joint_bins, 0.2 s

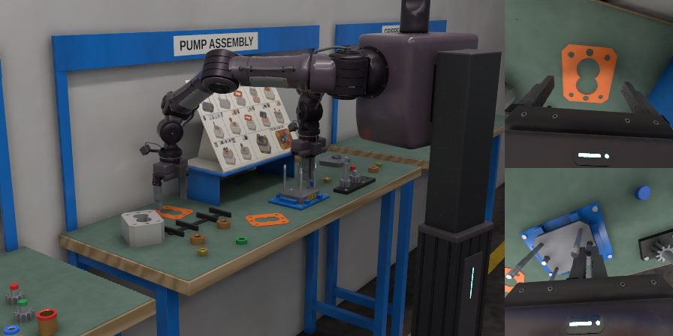R joints 95 14 -112 96 -69 3 -6, 440 -21 922, 0 0 -100, -4 -100 0, 8. L joints 93 41 -125 58 -62 18 -47, 580 401 888, 0 1 -100, 36 -93 -1, 110. Torso joints 790. Base. Camera -903 1316 1444, 75 -62 -26, -64 -77 1

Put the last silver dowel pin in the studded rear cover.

126 128 127 127 129 127 127 0 128 128 128 128 128 128 128 255 128 128 128 128
